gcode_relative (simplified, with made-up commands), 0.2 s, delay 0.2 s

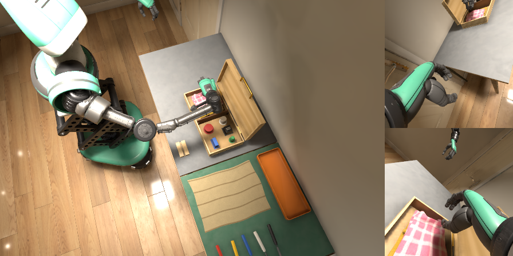R 603 -216 116, 15 38 -91, -2 92 38, 34, tips 15 22 124, 24 71 125, 6 71 125, -10 40 66, -21 39 59. L 467 297 177, 1 0 -100, -77 64 -1, 44, tips 15 -17 124, 24 -76 125, 7 -76 125, -10 -40 66, -22 -39 60. Base. Camera 311 -826 1230, 13 35 -93, 94 -34 0

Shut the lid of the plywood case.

T1 G91 G1 X0.3 Y-1.6 Z4.0 A0.5 B-0.2 C-1.3 S31.7
T1 M100 (thumb) -0.1 2.5 0.0
T1 M100 (index) 0.0 -2.5 0.0
T1 M100 (middle) 0.0 -2.5 0.0
T2 G91 G1 X0.0 Y0.0 Z0.0 A0.0 B0.0 C0.0 S44.0
